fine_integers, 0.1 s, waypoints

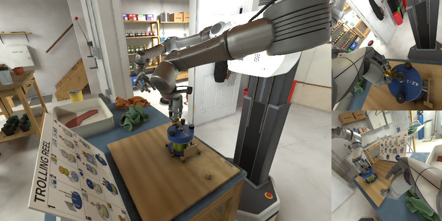R 537 -301 212, -41 71 -57, 87 50 0, 21, tips 14 25 134, 17 77 135, 7 47 80, -11 44 71. L 543 14 168, 0 0 -100, 67 74 0, 20, tips 16 -33 134, 26 -68 136, 7 -69 135, -10 -43 71. Base. Camera 852 558 498, -39 -82 -43, -89 45 -4
53690,-30095,21248,-11219,-19399,-5835,2090,1428,2453,13417,1663,7661,13531,662,4664,8013,-1077,4389,7126,54280,1366,16815,-11345,-29286,-8,1978,1564,-3276,13397,2577,-6814,13555,652,-6934,13520,-1046,-4339,7079,0,0,0

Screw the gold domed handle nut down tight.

53701,-30053,21306,-11272,-19246,-5836,1992,1473,2468,13418,1610,7678,13522,657,4681,8042,-1079,4403,7095,54331,1325,16800,-20114,-24086,-23,329,1578,-4019,13209,2537,-6652,13443,647,-6462,13332,-1047,-4381,6526,18,-7,-4
